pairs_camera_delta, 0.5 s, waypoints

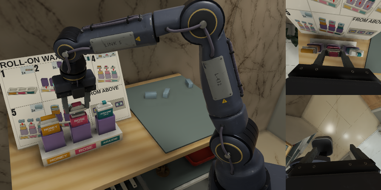R 839 -67 777, -3 84 54, 96 18 -23, 110. L -206 36 726, -13 72 68, 88 -23 41, 52. Base. Camera 595, 3 -84 -54

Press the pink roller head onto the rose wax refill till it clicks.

R: position x=+1 y=+0 z=+0 | L: position x=+1 y=+21 z=+14 grip=-10 | base forward=+0 left=+0 turn_left=+0.0
